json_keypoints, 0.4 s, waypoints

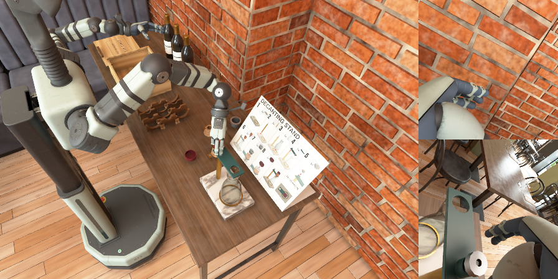R 485 -334 275, 2 -2 -100, -63 -78 0, 76, tips 12 -5 104, 20 84 105, 5 83 105, -8 34 56. L 485 271 421, 44 -88 -18, -90 -44 -2, 81, tips 13 10 103, 18 -89 104, 3 -89 105, -11 -90 102. Base. Camera 127 -876 1112, 31 54 -78, 87 -48 1
{"right": {"points": [482.5, -332.0, 395.3, 515.0, -296.8, 275.3, 454.5, -371.2, 275.4], "thumb": [12.5, -4.9, 104.1], "index": [20.2, 83.8, 105.4], "middle": [5.4, 83.4, 105.0], "ring": [-8.2, 33.8, 55.6]}, "left": {"points": [432.3, 376.4, 442.6, 440.0, 248.5, 420.2, 530.1, 293.1, 422.0], "thumb": [12.6, 10.3, 103.3], "index": [17.8, -89.0, 104.3], "middle": [3.4, -89.5, 105.3], "ring": [-10.6, -90.1, 102.1]}, "base": [0.0, 0.0, 0.000]}

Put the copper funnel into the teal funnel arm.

{"right": {"points": [481.8, -331.7, 425.6, 514.1, -296.6, 305.6, 453.8, -370.7, 305.7], "index": [20.1, 82.9, 105.4], "middle": [5.7, 83.3, 105.0], "ring": [-8.3, 33.8, 55.7]}, "left": {"points": [431.9, 376.6, 442.6, 439.6, 248.6, 420.4, 529.8, 293.3, 422.0]}}
